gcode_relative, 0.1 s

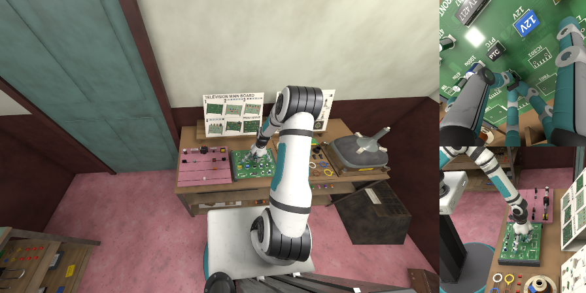R 545 -106 60, 0 0 -100, 100 -8 0, 10, tips 0 -14 146, 95 -31 143, 7 10 146, -7 10 145, -100 -33 140. Base. Camera 17 181 909, 61 -5 -79, -8 -100 0

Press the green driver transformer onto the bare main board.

G91 G1 X0.1 Y0.7 Z-2.8 A0.0 B0.0 C0.0 S0.1
